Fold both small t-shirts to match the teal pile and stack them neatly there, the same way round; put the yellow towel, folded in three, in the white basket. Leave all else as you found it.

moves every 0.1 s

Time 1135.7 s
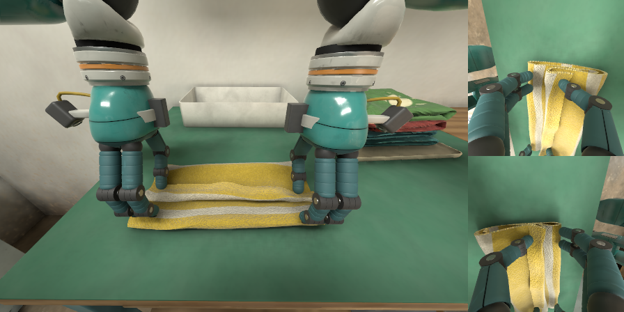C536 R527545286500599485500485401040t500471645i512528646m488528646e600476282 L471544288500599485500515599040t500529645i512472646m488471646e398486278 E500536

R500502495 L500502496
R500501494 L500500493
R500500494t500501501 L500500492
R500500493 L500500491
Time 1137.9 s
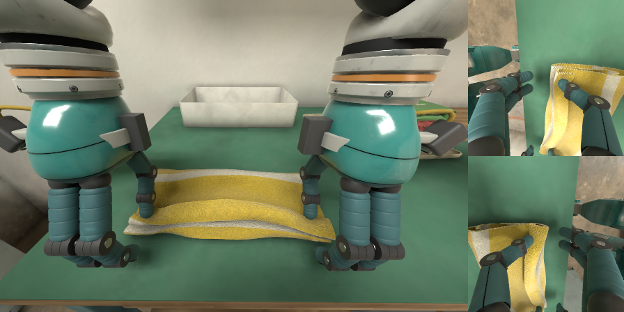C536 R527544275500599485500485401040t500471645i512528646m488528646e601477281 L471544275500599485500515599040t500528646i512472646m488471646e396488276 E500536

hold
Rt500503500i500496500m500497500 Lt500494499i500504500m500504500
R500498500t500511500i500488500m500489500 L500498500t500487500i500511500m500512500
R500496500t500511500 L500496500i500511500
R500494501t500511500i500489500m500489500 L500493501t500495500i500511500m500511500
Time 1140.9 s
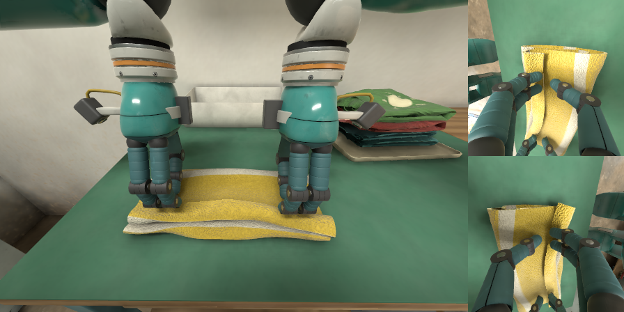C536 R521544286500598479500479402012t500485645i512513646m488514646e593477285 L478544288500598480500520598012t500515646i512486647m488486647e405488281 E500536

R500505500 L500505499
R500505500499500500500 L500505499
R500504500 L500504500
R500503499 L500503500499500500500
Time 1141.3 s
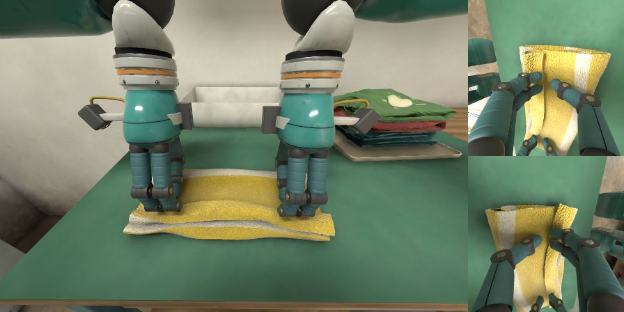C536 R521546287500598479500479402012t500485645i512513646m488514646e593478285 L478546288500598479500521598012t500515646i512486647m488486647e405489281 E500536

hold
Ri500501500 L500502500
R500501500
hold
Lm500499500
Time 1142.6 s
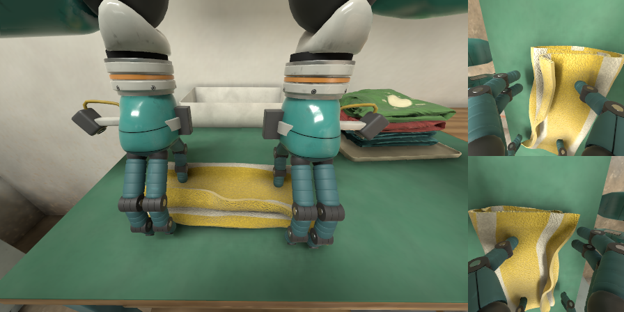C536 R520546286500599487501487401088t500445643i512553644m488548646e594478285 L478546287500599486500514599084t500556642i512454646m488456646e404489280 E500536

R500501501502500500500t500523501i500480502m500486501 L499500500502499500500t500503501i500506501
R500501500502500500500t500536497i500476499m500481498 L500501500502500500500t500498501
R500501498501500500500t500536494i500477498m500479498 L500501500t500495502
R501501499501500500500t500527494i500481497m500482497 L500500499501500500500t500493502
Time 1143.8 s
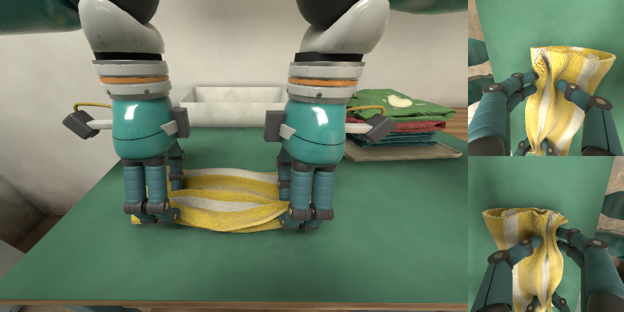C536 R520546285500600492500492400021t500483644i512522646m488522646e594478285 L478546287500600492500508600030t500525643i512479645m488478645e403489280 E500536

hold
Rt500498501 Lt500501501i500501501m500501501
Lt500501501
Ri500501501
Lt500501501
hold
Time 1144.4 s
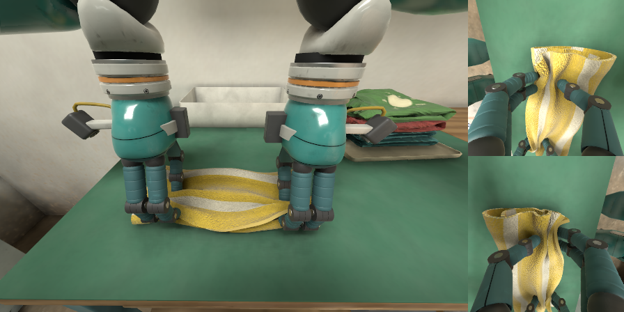C536 R520546285500600492500492400023t500482644i512523646m488523646e594478284 L478546287500600492500508600030t500527645i512480646m488479646e403489280 E500536

Li500500501m500500501
R500500499t500498501
R500499496498500500500t500493501i500504500m500504500 L500500500499500500500t500504500i500495501m500496501
R499499494496500500500t500484501i500511500m500512500 L499499500497500500500t500510500i500487500m500488500
R499500494t500479500i500516500m500516500 L499499499t500513500i500482500m500482500
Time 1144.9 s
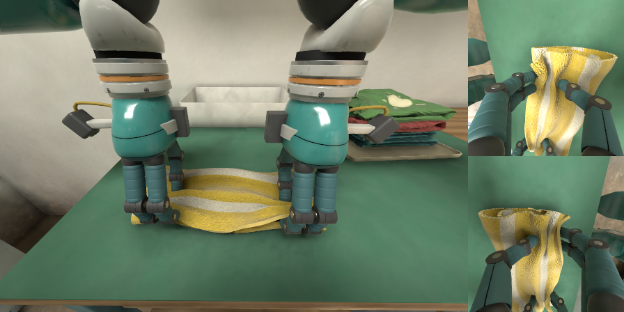C536 R520546284500599490500490401033t500476645i512527647m488526646e594478284 L478546287500600490500510600038t500530645i512475647m488475647e403489280 E500536

R500500495500500500500t500481500m500514500 L500500498500500500500t500512501i500485500
R500500495t500485500 L500500497t500510501
R500501496501500500500t500489500 L500500496501500500500t500507500
R500501496502500500500t500492500 L500500497t500505500
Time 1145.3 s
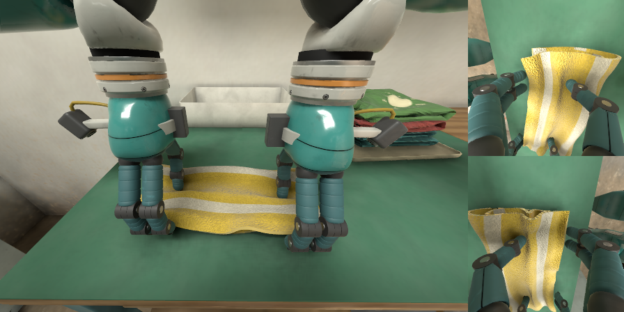C536 R520546282500600490500490400064t500458645i512539647m488539646e594478284 L478545285500600491500509600064t500542646i512461647m488461647e403489280 E500536

R500500496 L500501497501500500500
R500500496501500500500 L500500497t500502500
R500501497t500502500i500498500m500498500 L500500497501500500500
R500501496501500500500t500508500i500495500m500495500 L500500497t500499500
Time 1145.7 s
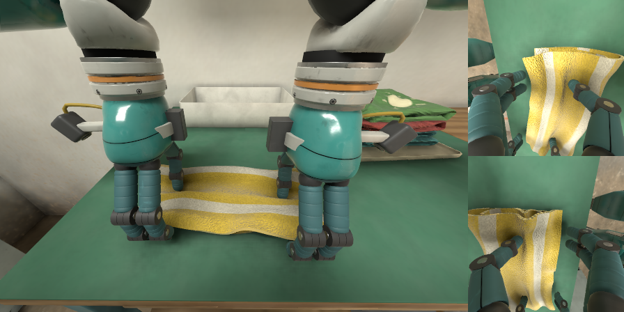C536 R520546280500600492500492400069t500454645i512539647m488540646e595479284 L478545284500600492500508600067t500545646i512461647m488461647e403489279 E500536

R500500496t500501500i500499500m500499500 L500500496
R500497497t500506500i500495500m500495500 L500497497t500497500
R500494499t500502500i500503500m500503500 L500494499
R500491500 L500491500501500500500t500497500
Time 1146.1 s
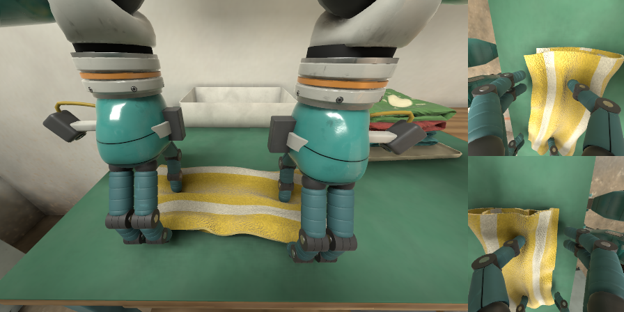C536 R520545279500600493500493400060t500459645i512536647m488536646e595478284 L478544283500600492500508600066t500543646i512461647m488461647e403489280 E500536

R500489500 L500489500
R500487500 L500488500
R500487500 L500487500
R500488500i500501500e499489502 L500487500
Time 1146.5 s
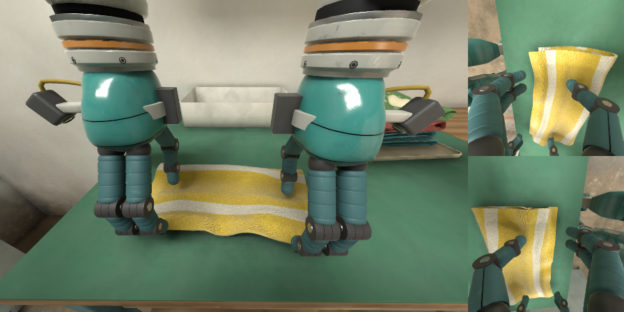C536 R520539279499600493500493400063t500459645i512539647m488540646e595475285 L478539283500600493500507600064t500542646i512461647m488461647e403486280 E500536

R500489500 L500488501
R500491500 L500492500
R500494500 L500495500
R500497501 L500497500
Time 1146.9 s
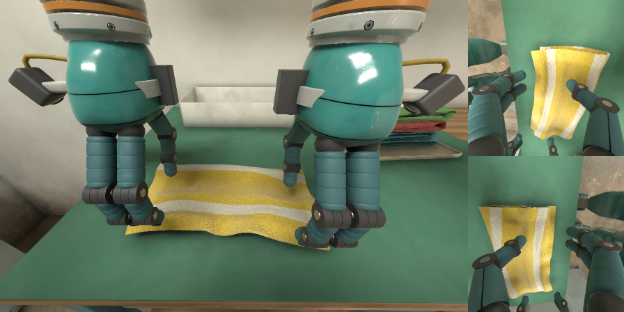C536 R520535279500600493500493400063t500459645i512540647m488540646e595472285 L478535283500600493500507600064t500542646i512461647m488461647e403484281 E500536

hold
R500500500
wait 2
R501501499501500500500t500502500i500498500m500498500 L499501499t500499500i500501500m500501500
R502502498502500500500t500510499i500492499m500492499 L498502497502500500500t500492499i500506499m500506499
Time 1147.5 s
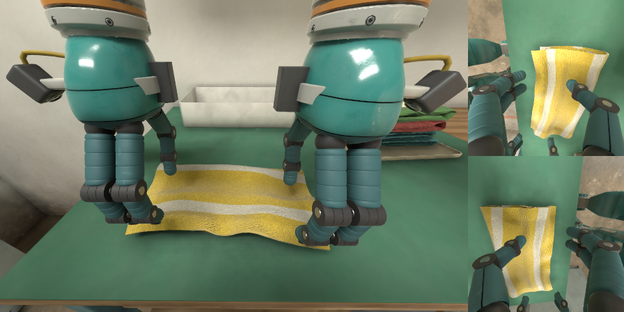C536 R520535279500600493500493400063t500460645i512540647m488539646e595472285 L477535283500600493500507600064t500542646i512461647m488461647e403484281 E500536

R503503496503500500500t500503500i500498500m500498500 L497503494503501500500t500497500i500503500m500503500
R503504495504501500500t500511498i500491499m500491499 L497504493504501500500t500493499i500505499m500505499
R504506495505501500500t500498501i500501501m500501501 L496506492505501500500t500500501i500500501m500500501
R505507495506501499500i500501500 L495507492506501500500t500501500i500499500
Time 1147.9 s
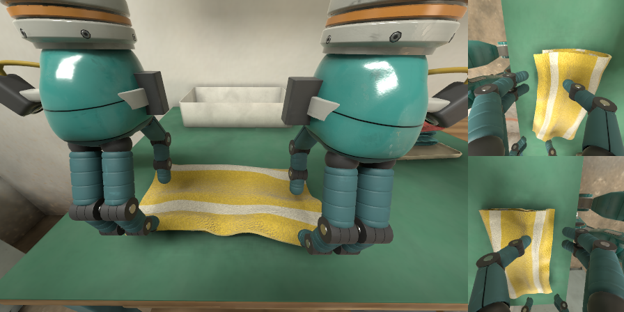C536 R522537277500600499499499400048t500468645i512533646m488533646e596473285 L476537280500600499501501600053t500535645i512465646m488465646e401485280 E500536

R504507495507501499500t500495501 L496508493507501500500t500502500i500499500m500499500
R503508495507501500500 L497508494507501500500
R502508496506501500500 L497508494506501500500
R502508497506501500500 L498508496506501500500
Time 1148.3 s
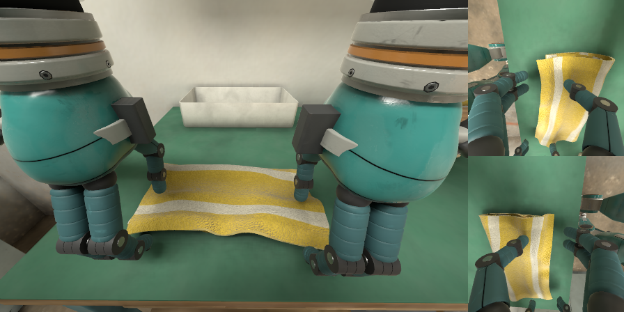C536 R523540275500600509498509400055t500463646i512536646m488536647e596475284 L475540278500600509503491600056t500537645i512464646m488464646e400487278 E500536

R501509498504501500500 L499509498504501500500e499502499
R500509500 L500509499
R500510500 L500510500
R500510500 L500510500
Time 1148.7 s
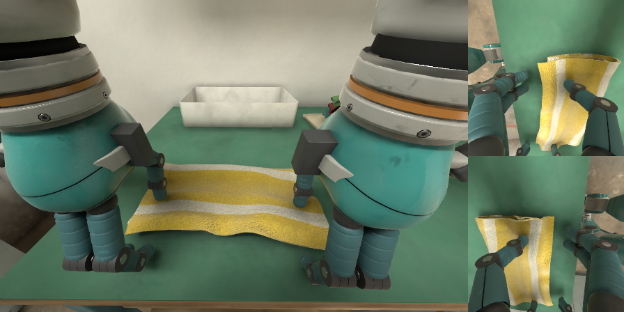C536 R524544275501599513497513401056t500463646i512536646m488536647e596478284 L474544277501599513503487599056t500537645i512464646m488464646e399488277 E500536

R500509500 L500509500
R500508500 L500508500
R500507500500500500500 L500506500
R500505500 L500504500
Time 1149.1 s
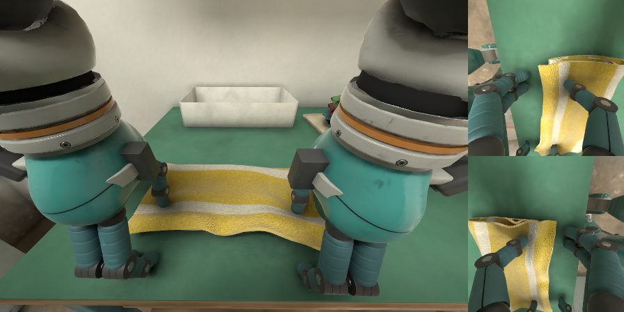C536 R523548275501599513497513401056t500463645i512536646m488536647e595480284 L474547277500599513503487599056t500537645i512464646m488464646e399490277 E500536

L500502500
R500502500
hold
Rm500501500
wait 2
R500500500 L500499500t500499500
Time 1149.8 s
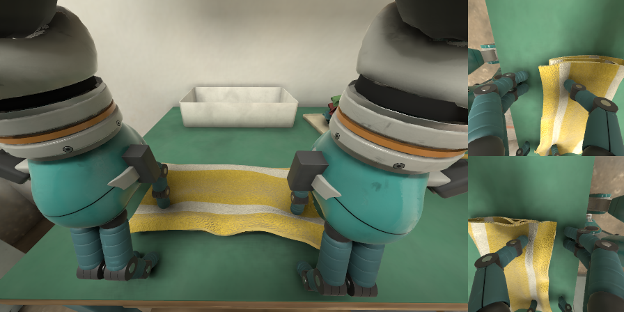C536 R523548275500599513497513401056t500463645i512536646m488536646e596480284 L474548277501599513503487599056t500538645i512464646m488464646e399491277 E500536

R500498500i500500501 L500497501
R500496501 L500496501
R500495501 L500495501t500499500
R500497503 L500496501
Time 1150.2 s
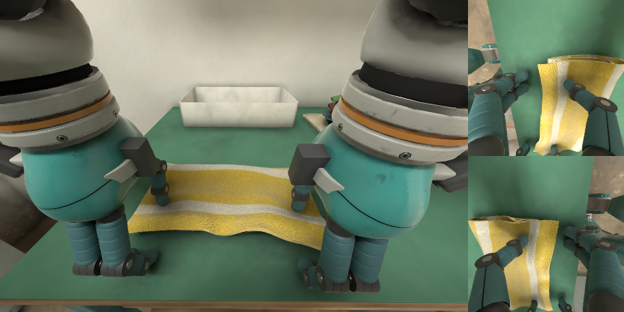C536 R523546275500599513497513401056t500463645i512536647m488536647e596479284 L474546278501599513503487599056t500537645i512464646m488464646e399490277 E500536

R500498504 L500498502
R500500505i500500499 L500500503t500501500
R500501505 L500501503
R500503503 L500503501
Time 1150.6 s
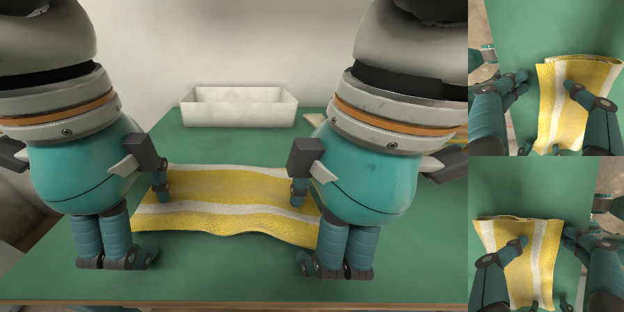C536 R523546278500599513497513401056t500463645i512536646m488536647e596479284 L474546279501599513503487599056t500537645i512464646m488464646e399489277 E500536

R500504501 L500505500
R500505500 L500505500
R500504500 L500504501
R500503500
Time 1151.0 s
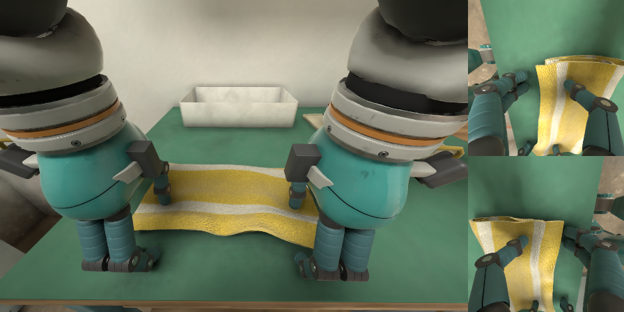C536 R523548278500599513497513401056t500463645i512536646m488536646e596480284 L474548279501599513503487599056t500537645i512464646m488464646e399490277 E500536

L500501500
hold
Lt500500501
Rt500504500i500496500m500496500 Lt500496500i500504500m500504500
R500502502t500505500m500495500 L500501501501500500500t500495500i500505500m500505500
R500502503501500500500i500495500 L500501503t500495500
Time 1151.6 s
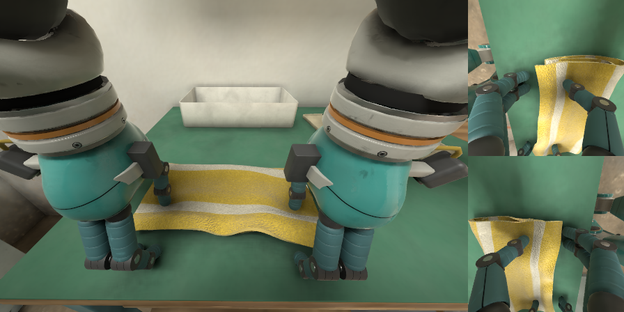C536 R523548278500599513497513401052t500465646i512533646m488535646e596480284 L474548279501599514503486599051t500535645i512467646m488467646e399491277 E500536

R500502504t500505500i500495500 L500501503t500495500i500505500m500504500
R500502504t500505500 L500501504t500495500m500505500
R500502505t500505500i500496500 L500501504t500495500i500505500
R501502505501500500500t500505500i500496501 L500501504501500500500t500495500i500505500m500504500
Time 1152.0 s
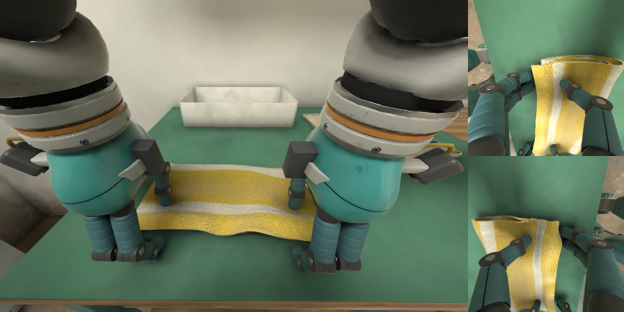C536 R523548279500599513497513401045t500469646i512529646m488535646e596479283 L474548280501599514503486599041t500530646i512472646m488472646e399490277 E500536

R501502505502500500500t500505500i500496501 L500501503t500495500i500505500m500504500
R500503504t500505500i500495500m500495500 L500501503t500495500i500505500m500504500
R500503504t500505500i500494500 L500501504501500500500t500495500i500505500m500504500
R500503505501501500500t500505500i500494500 L500501504t500495500i500505500m500504500
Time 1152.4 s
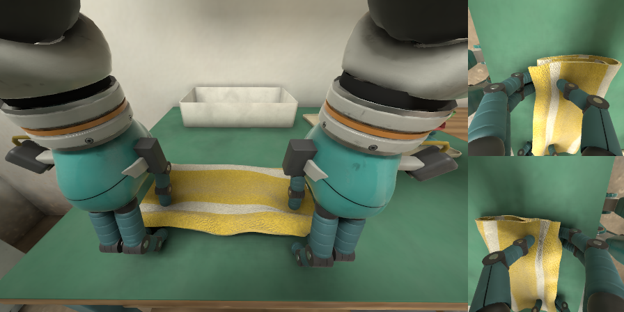C536 R523548280500599514497514401038t500474646i512523647m488535646e596479283 L474548282501599516503484599031t500525645i512477646m488476646e399490277 E500536

R500503505502501500500t500506500i500495500 L500501504t500495500i500504500m500504500
R500503505503500499500t500506500i500494500 L500501504501500500500t500495500i500505500m500504500
R501504505503500499500t500506500i500494500 L500502503502500500500t500495500i500504500m500504500
R501504505504500500500t500506500i500494500m500500501 L500502503503500500500t500495500i500505500m500504500
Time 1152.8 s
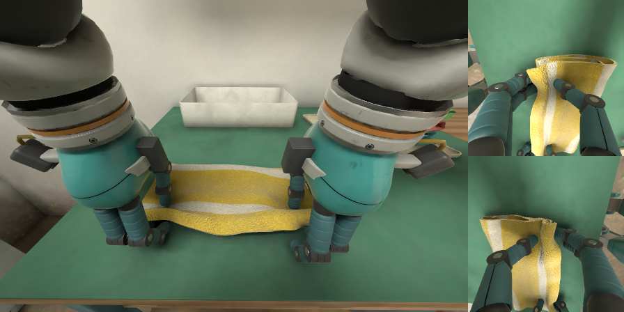C536 R523548282500599517497517401031t500479646i512517647m488536646e596479284 L475548283501598518503482598021t500520645i512482646m488481646e399490277 E500536

R501504506505501500500t500506499i500494499 L500501503504500500500t500495500i500505500m500504500
R501505506506501499500t500507499i500494499m500500501 L500501503505500500500t500495500i500505500m500504500
R501506506508500499500t500507499i500494499m500500501 L500502503506500500500t500495500i500505500m500504500
R501506506509500499500i500494500m500500501 L500502504507500500500t500495500i500505500m500504500
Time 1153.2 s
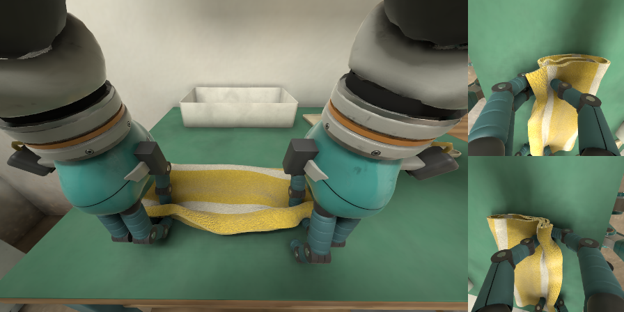C536 R523547283500597524498524403024t500485646i512512647m488541645e596479284 L475548284501596526503474596014t500515646i512485647m488484647e399491277 E500536

R501507506508501499500t500505500i500495500m500499501 L500502504506500500500t500495500i500506500m500505500
R501508506507501499500t500505500i500495500m500499501 L500502503504500500500t500494500i500507499m500505500
Rt500506500i500494500m500499502 Lt500493499i500502499m500506500
Rt500507499i500493499 Lt500498499m500506500
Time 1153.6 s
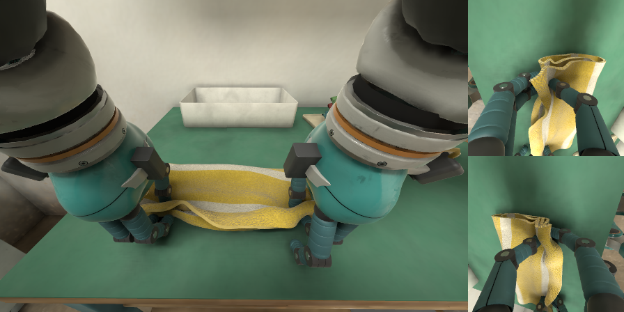C536 R523547283500596528498528404022t500488647i512510648m488543644e595480284 L475548285501595531503469595010t500513647i512486648m488486648e400492277 E500536

Rt500502499i500492499 Li500502499m500507499
Rt500513494i500489495m500490502 Lt500487494i500511496m500509496
Rt500523488i500481491m500482500 Lt500477489i500519493m500516492
Rt500530482i500476486m500475498 Lt500470483i500524489m500521489
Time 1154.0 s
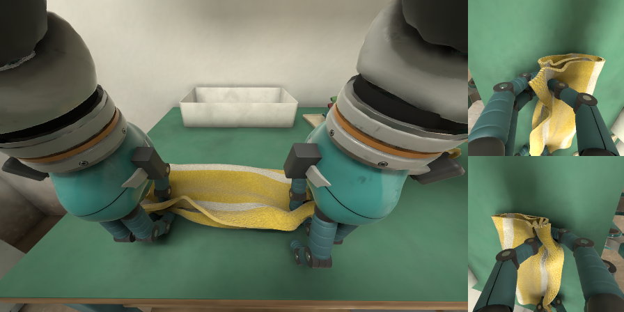C536 R523547283500596528498528404016t500492645i512510648m488539644e595480284 L475548285501595531503469595004t500510645i512489646m488490646e400492277 E500536

Ri500476487
Rt500525485i500474487m500484498
Rt500524486 Lt500474485
Rt500524486i500472488m500496500
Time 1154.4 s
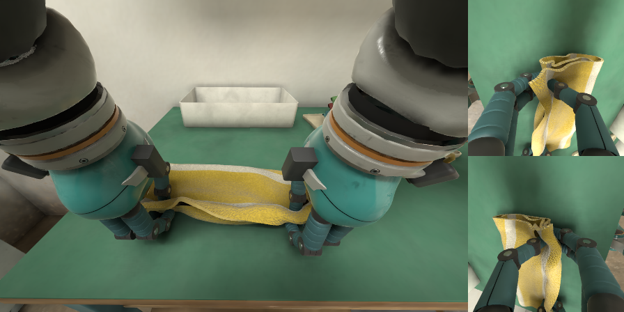C536 R523548284500595530497530405004t500495644i512512647m488520643e595481284 L475548285501595531503469595002t500510645i512490646m488491645e400492277 E500536

hold
Rt500525485i500471487m500496499
Ri500470487m500495499
hold
R501503502 L499502502
R501502502 L499500502
R501500503t500526485 L500498501
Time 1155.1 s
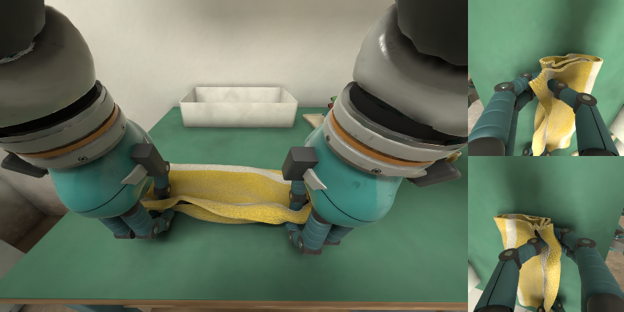C536 R523547284501595531497531405003t500495644i512512648m488520644e594481284 L475547285501595531503469595002t500510645i512490646m488491645e399492277 E500536

R501497503t500526484i500469486 L500496501
R501494502m500495498 L500494501
R501492502t500526483i500468485m500494498 L500491501
R500490502 L500490502
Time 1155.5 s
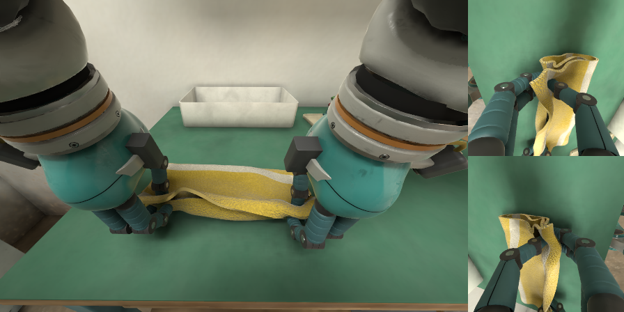C536 R524545284501595531497531405003t500496645i512512649m488520644e595479284 L474545285501595531503469595002t500510645i512490646m488491645e400490277 E500536

R500490502i500468485 L500491502
R500491503m500494498 L500491503e500491503
R500491504 L500491504e499490503
R500492504 L500492505
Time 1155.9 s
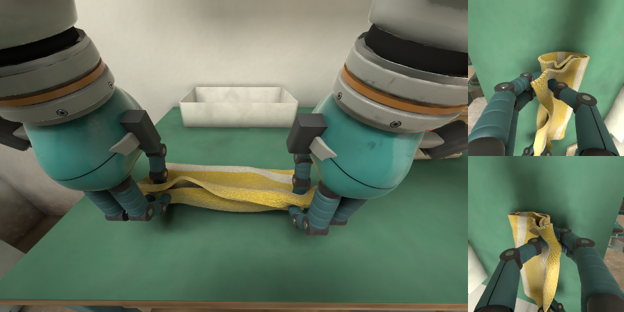C536 R524541285501595531497531405003t500496645i512512649m488520644e595475285 L474540286501595531503469595002t500510645i512490646m488491645e400487278 E500536

R500494504 L500494504
R500496503 L500495503
R500497503 L500497502
L500499501
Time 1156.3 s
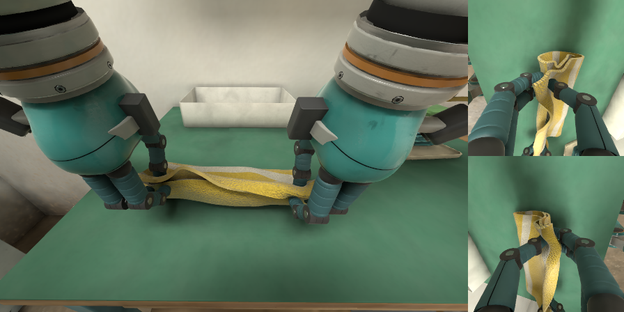C536 R524539287501595531497531405003t500496645i512512649m488520644e596474285 L474538288501595531503469595002t500510645i512490646m488491645e400485279 E500536

hold
R500500500
hold
hold
hold
L500500500
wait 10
R500497501501500500500 L500497502501500500500
R500494503 L500494503
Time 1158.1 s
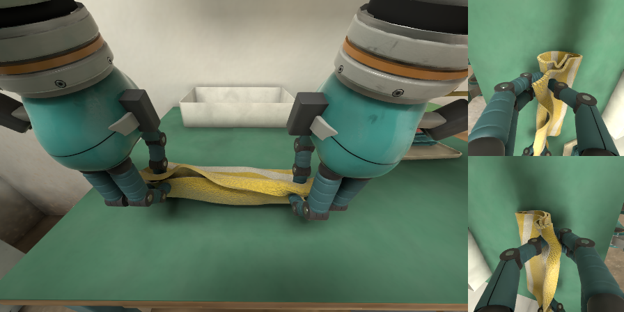C536 R524538287501595532497532405003t500496645i512512649m488520644e596473285 L474537288501595532503468595002t500510645i512490646m488491645e400485279 E500536

R500490506502500500500 L500490505501499500500
R501488508t500527483i500468485 L500488507502499500500
R501485510502499500500 L500485510
R501482512503499500500 L500483511502500500500
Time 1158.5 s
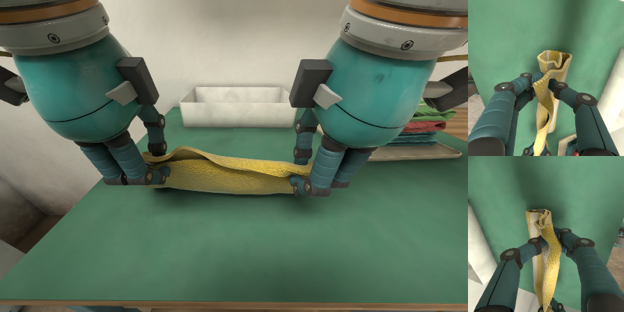C536 R524532291500594534498534406003t500496645i512512649m488520644e596469285 L475532292501594534503466594002t500510645i512490646m488491645e400482280 E500536

R501481513503499500500i500467485m500493498 L500481513503499500500
R501482514503499500500 L500482513503499500500
R501483514503499500500 L500482513503499500500
R501483514t500528482i500467484 L500483513503500500500
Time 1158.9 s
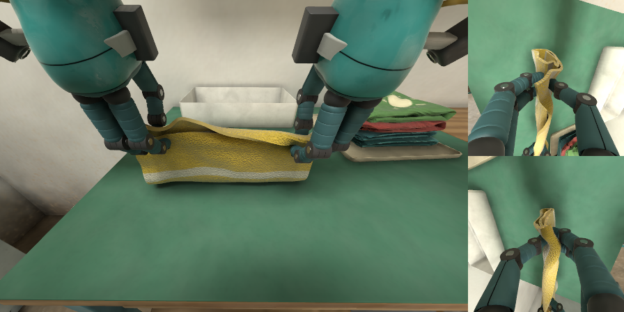C536 R524524297500593538499538407003t500496646i512511649m488519644e598464284 L475524297500593537501463593002t500510645i512490646m488491645e400477281 E500536

R501483515503500500500m500493498 L501482514503500500500
R501482515503500500500 L501483514503499500500
R502482515503499500500 L502482515503499500500
R502482516503499500500t500529482 L502482515503500500500
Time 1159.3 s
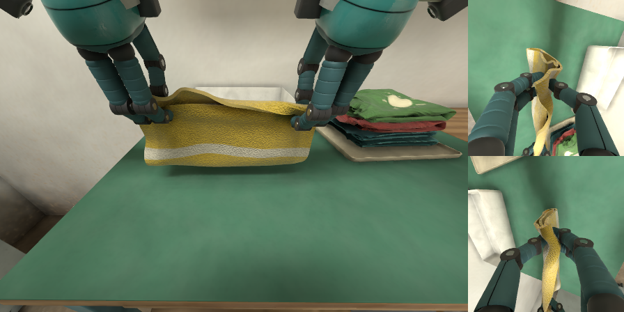C536 R525516304500591542499542409003t500495646i512511649m488519644e599459284 L475516304500591541501459591002t500510645i512490646m488491645e401472282 E500536

R502483517503500500500 L502483515503500500500e501486503
R502484517503500500500 L502484516503500500500
R502485517503499500500 L502485517503499500500
R502487517503499500500m500492497 L502487517503499500500
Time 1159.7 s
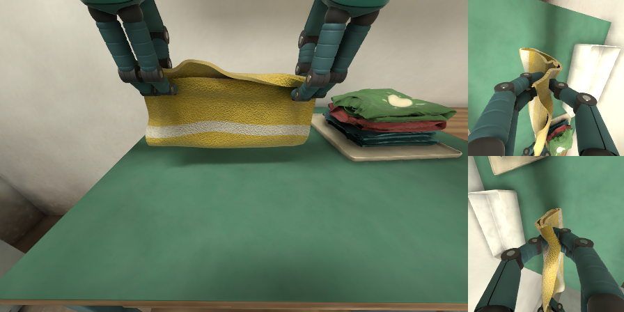C536 R526509311499589545500545411002t500496646i512512650m488519644e600455283 L476509311500589545500455589002t500510645i512490646m488492645e402467283 E500536

R502490518503500500500 L502490517503500500500
R502492519503500500500 L502492518503500500500
R502493519503500500500 L501493518503500500500
R501494519503499500500 L501494519503500500500
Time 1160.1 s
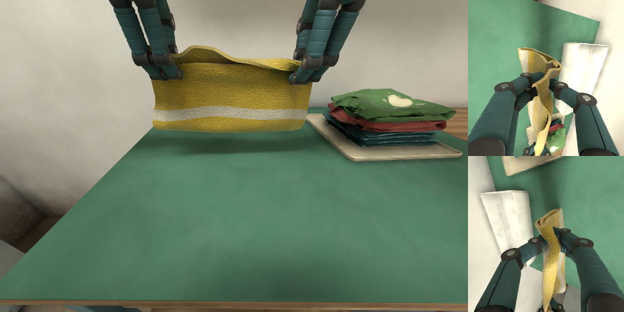C536 R526506319500587548500548413002t500496646i512511650m488519644e601453282 L477506319500588548500452588002t500510645i512490646m488492645e403465284 E500536

R501495520503500500500 L502495520503500500500
R502496521503500500500 L502496520503500500500
R502496521503500500500 L502496520503500500500
R502496521503500500500 L501496521503500499500
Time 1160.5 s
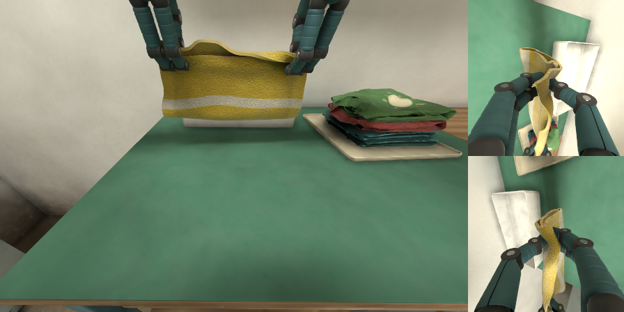C536 R527504328500585552500552415002t500496646i512511650m488519644e601453282 L478504327500586552500448586002t500510645i512490645m488492645e404465285 E500536

R501497521503500500500 L501496521503500499500
R501497522 L501497522503500500500
R502497523503500500500 L502497523503500500500
R502497523503500500500 L502497523503500500500
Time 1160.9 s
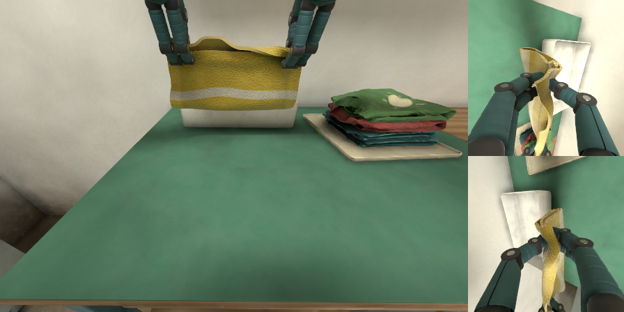C536 R528502338500584555500555416002t500496646i512511650m488519644e599453283 L478502337500584555500445584002t500510645i512490645m488492645e406465286 E500536

R502498523503499500500 L502498524503500500500
R501499523503500500500e495498502 L501499524503500500500
R501499521503500500500 L501499521503500500500
R501499518 L501499518
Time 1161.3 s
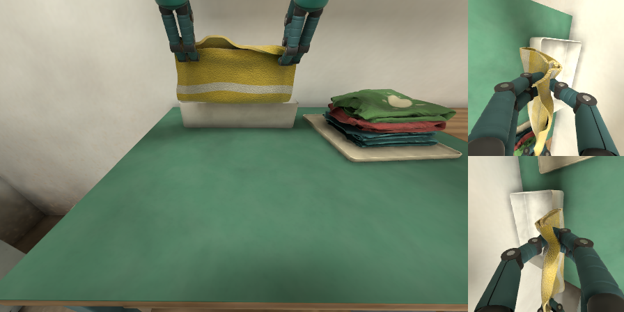C536 R528502347500582558500558418002t500496646i512511650m488519644e597453284 L479502347500582558500442582002t500510645i512490645m488492645e409465287 E500536

R501500514502500500500 L501500514501500500500
R501500510 L500500510502500500500t500473484
R500499505 L500500505
hold
